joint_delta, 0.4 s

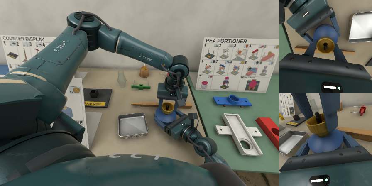R joints 19 17 -52 95 -117 22 -39, 437 113 34, 40 88 -24, 91 -41 0, 96. L joints 98 31 -111 104 -87 72 93, 436 109 95, 0 0 -100, -37 93 0, 54. Torso joints 385. Base. Head 32 46. Camera 97 43 515, 59 37 -72, 53 -84 0

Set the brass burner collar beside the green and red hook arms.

R498499503503493504506488 L519496484502514490963490 T498 B500500500 E499500
